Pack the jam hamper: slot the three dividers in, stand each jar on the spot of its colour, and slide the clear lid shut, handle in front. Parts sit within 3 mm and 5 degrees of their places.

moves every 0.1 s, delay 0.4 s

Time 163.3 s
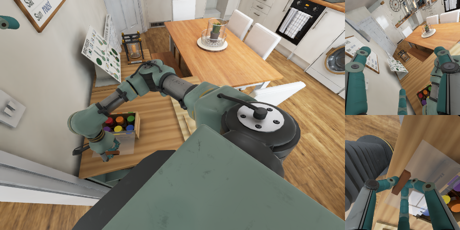C554 R431647311501600495492505600009t500483645i505509643m495509642e487573353 L443505324511525596599506487142t500582647i571459647m429459647e420467203 E453554

R498498537
R498499538
R498499537
R498498533
R499498526
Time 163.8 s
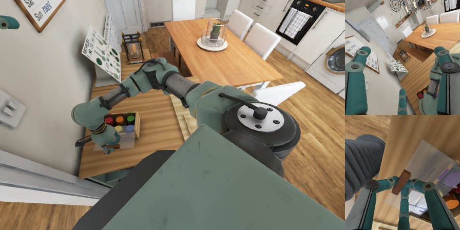C554 R431647320501600495493505600009t500483645i505509643m495509642e490573356 L443505324511525596599506487142t500582647i571459647m429459647e420467203 E453554

R499498519
R499499513
R500499508
hold
hold
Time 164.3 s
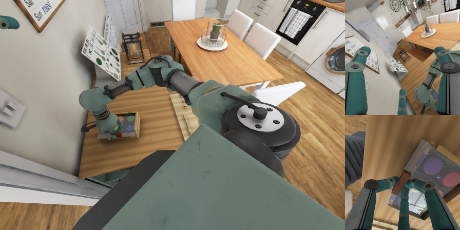C554 R430647335501600494493506600009t500483645i505509643m495509642e495572358 L443505324511525596599506487142t500582647i571459647m429459647e420467202 E453554

hold
Rt500524486i478483481m521483481
Rt500509496i492494495m508494495
Rt500499500i501500500m499500500
Rt500498500i502501500m498501500
Rt500497500i503501500m498501500
Rt500496500i503501500m497501500
Rt500493500i510503502m490503502
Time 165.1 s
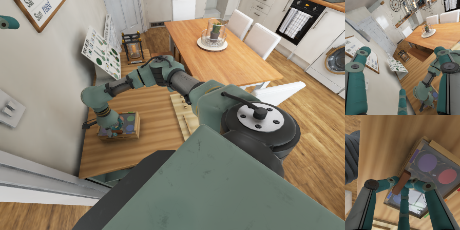C554 R429647338501600495493505600010t500483645i506509643m495510643e496572359 L443505324511525596599506487142t500582647i571459647m429459647e420467202 E453554

Ri512502503m487503503
Rt500497501i511502503m488502503
hold
R500497499i506501501m495500501
R500490499i505501501
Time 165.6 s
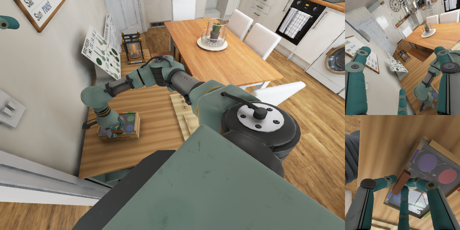C554 R429647338501600495493506600023t500476646i513512644m488512644e496572358 L443505324511525596599506487142t500582647i571459647m429459647e420467202 E453554

R500480498
R501468497501500501500i501500501
R502461495502500503500e502480506
R503464493505500508500i499500500
R503473492507500513500
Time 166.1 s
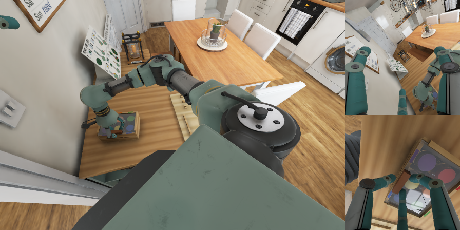C554 R429644338501600495493505600036t500474647i523513647m478513646e495570359 L443505324511525596599506487142t500582647i571459647m429459647e420467202 E453554

R504481490509500516500
R503483489509500517500
R503483489509499517500
R503483488509499517500
R503483488509500517500
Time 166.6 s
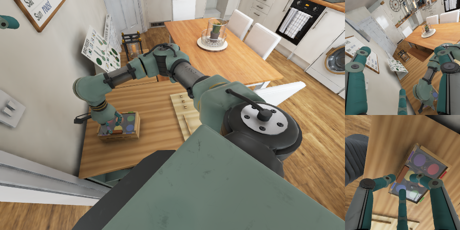C554 R429631336490599501493498600036t500474647i523513647m477513646e499564362 L444504324511525596599506487142t500582647i571459647m429459647e420467202 E453554

R503484488510500518500
R503484488509500517500
R503485488509500516500
R502488491507500513500e506516499
R501491493505500510500e505518498
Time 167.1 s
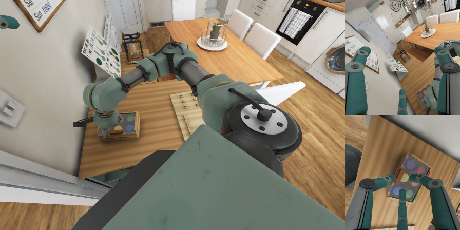C554 R430624332464592516495481598036t500474647i523513647m477513646e506563365 L443504324511525596599506487142t500582647i571459647m429459647e420467202 E453554

R501495496503500506500
hold
hold
hold
hold
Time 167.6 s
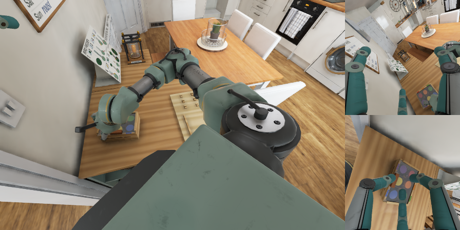C554 R430618328445580525500470595036t500474647i523513647m477513646e509569365 L443504324511525596599506487142t500582647i571459647m429459647e420467203 E453554

hold
hold
hold
hold
hold
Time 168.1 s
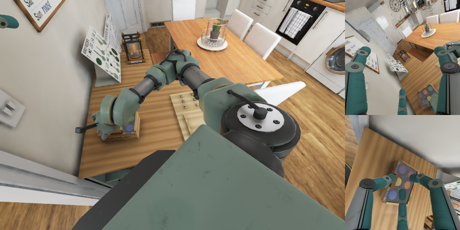C554 R430618328444579526501469595036t500474647i523513647m477513646e509570365 L443504324511525596599506487142t500582647i571459647m429459647e420467202 E453554

hold
hold
hold
hold
hold
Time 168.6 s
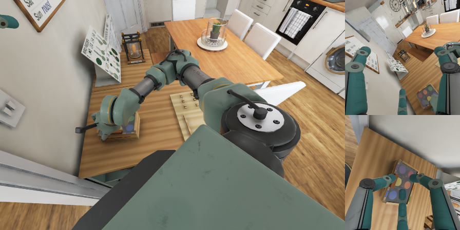C554 R430618328444579526501469595036t500474647i523513647m477513646e509570365 L443504324511525596599506487142t500582647i571459647m429459647e420467202 E453554

done
